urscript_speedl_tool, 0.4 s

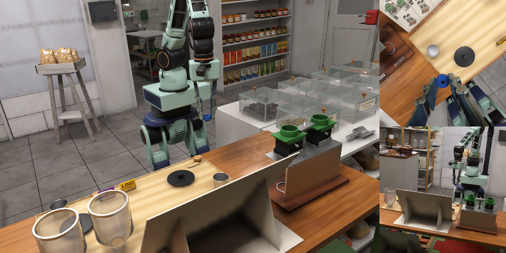R 31 376 954, 0 100 0, -100 0 -10, 27. Base. Camera 647, -3 41 91, 100 8 0

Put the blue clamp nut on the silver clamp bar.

speedl(in_tool([0.002, -0.036, -0.029, 0.00, 0.00, -0.57]), a=5)
rq_move(255)
set_base([0.000, 0.000, 0.000])
